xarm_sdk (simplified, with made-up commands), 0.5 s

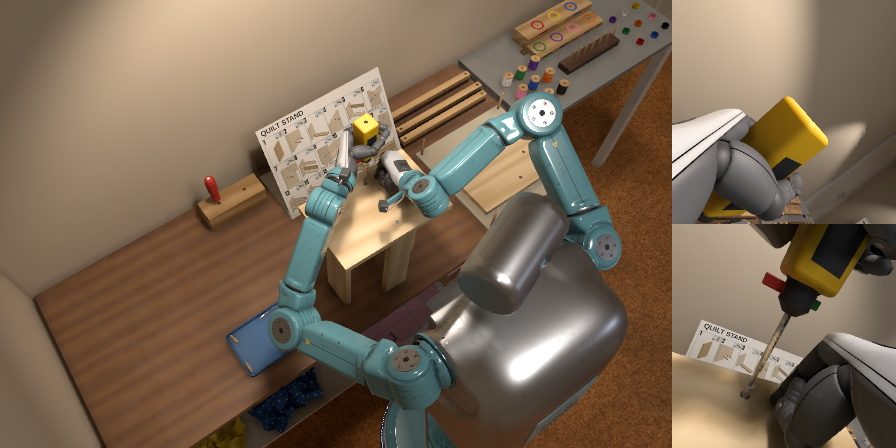R 491 -13 1187, 42 11 -90, 85 -40 34, 0, tips 21 44 81, 17 50 125, 6 43 75. L 493 -22 1350, -16 -99 5, -99 16 1, 0, tips 19 -38 119, 21 -51 121, 5 -43 119. Base. Camera -158 535 2397, 43 -28 -86, -57 -82 -2
right.set_servo_cartesian([491.0, -12.7, 1186.9, 159.1, -15.3, 70.2])
right.set_gripper_position(0)
right.move_thumb(20.7, 44.2, 80.5)
right.move_index(16.8, 50.4, 125.2)
right.move_middle(6.2, 43.3, 74.6)
left.set_servo_cartesian([492.7, -22.3, 1349.9, 9.4, -87.0, 71.6])
left.set_gripper_position(0)
left.move_thumb(18.9, -38.2, 118.9)
left.move_index(21.1, -51.2, 121.3)
left.move_middle(5.5, -42.8, 118.8)
base.move(0.0, 0.0, 0.0)

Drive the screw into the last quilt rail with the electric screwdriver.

right.set_servo_cartesian([494.2, -14.3, 1170.7, 160.7, -14.5, 69.8])
right.move_thumb(20.7, 44.4, 80.5)
right.move_index(15.7, 52.1, 125.4)
right.move_middle(6.2, 43.3, 74.5)
left.set_servo_cartesian([497.3, -25.4, 1331.7, 21.4, -85.4, 58.2])
left.move_thumb(19.0, -57.2, 110.8)
left.move_index(19.4, -32.0, 112.1)
left.move_middle(5.4, -42.1, 118.4)
